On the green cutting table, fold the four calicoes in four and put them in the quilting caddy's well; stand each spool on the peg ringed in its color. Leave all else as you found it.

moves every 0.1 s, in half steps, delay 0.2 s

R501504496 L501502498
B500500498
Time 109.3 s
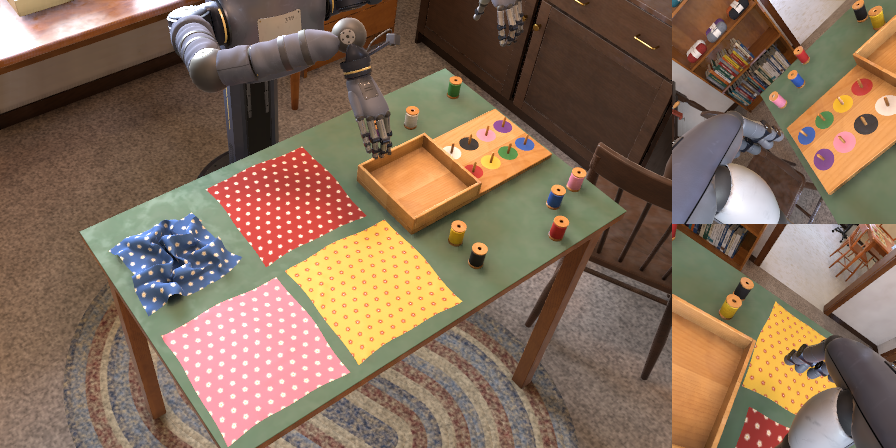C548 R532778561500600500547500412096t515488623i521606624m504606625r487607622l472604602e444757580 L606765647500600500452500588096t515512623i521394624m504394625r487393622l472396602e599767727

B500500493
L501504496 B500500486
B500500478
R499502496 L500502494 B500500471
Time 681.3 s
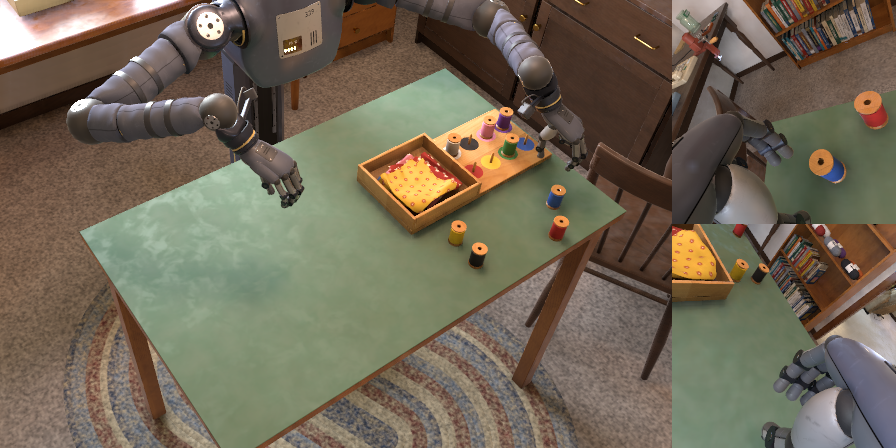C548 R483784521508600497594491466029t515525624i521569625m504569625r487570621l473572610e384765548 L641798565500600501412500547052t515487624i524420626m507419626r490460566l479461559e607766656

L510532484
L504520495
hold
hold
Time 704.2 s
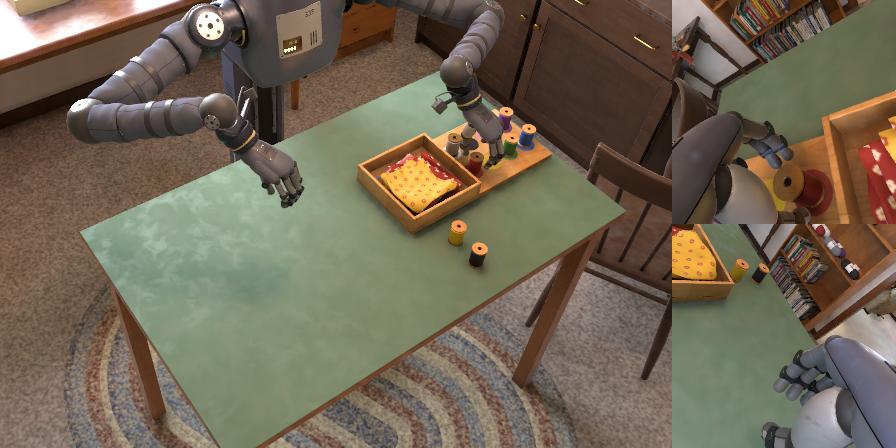C548 R483784521508600497594491466029t515525624i521569625m504569625r487570621l473572610e384765548 L598810580500600500418500558046t515483624i523423626m507423625r490459565l479461559e607774670

hold
hold
L500500500500502500500t500501500m500499500
L499488496500508500500t500503500i500497500m500497500
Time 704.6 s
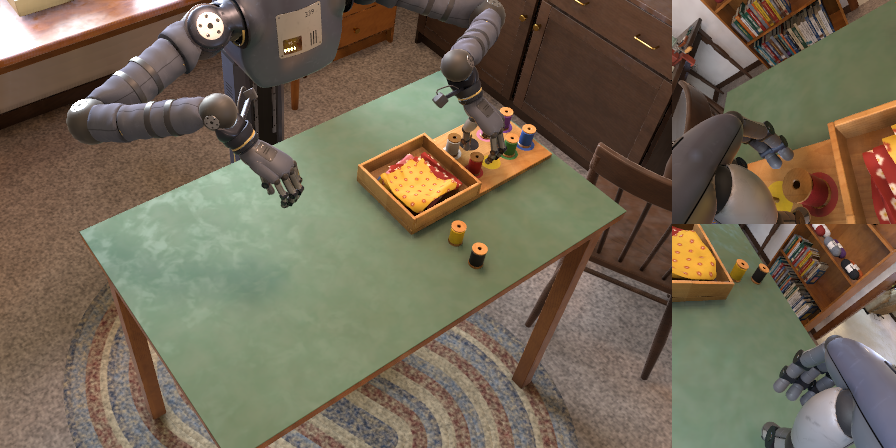C548 R483784521508600497594491466029t515525624i521569625m504569625r487570621l473572610e384765548 L598806580500600500419500558046t515484624i523423626m507423625r490460566l478461559e608773669

L499476491500516500500
L494468475500520500500e505478487
L489464458500522500500
L483468445500522500500
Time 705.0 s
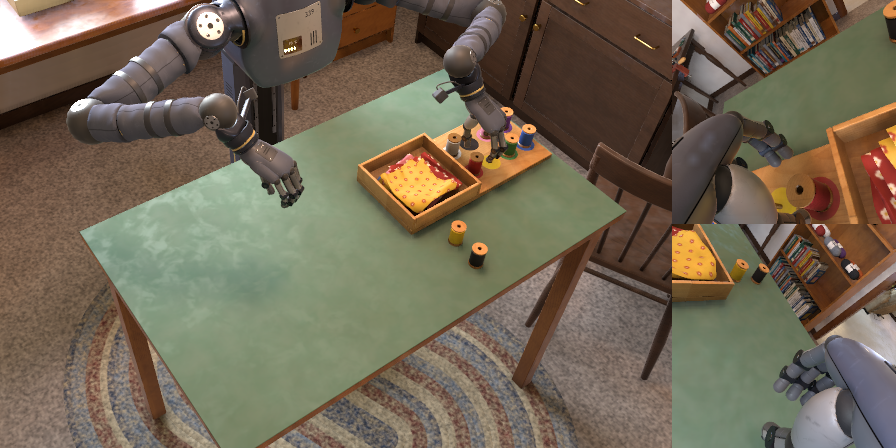C548 R483784521508600497594491466029t515525624i521569625m504569625r487570621l473572610e384765548 L598803579500600500423500564051t515486624i523420626m507420625r490460566l478461559e608771669

L480478440500520500500
L481484438498520499500
L483488439498522499500
L481492438500522500500
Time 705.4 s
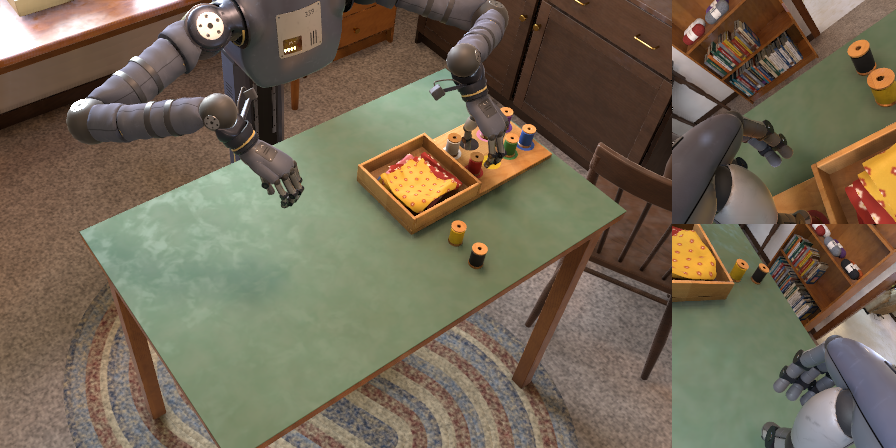C548 R483784521508600497594491466029t515525624i521569625m504569625r487570621l473572610e384765548 L594796567500600501434500575051t515486624i523420626m507420625r490460566l478461559e608769660

L480498436500520500500
L480502436498520499500
L482504437498520499500
L481506438500522500500
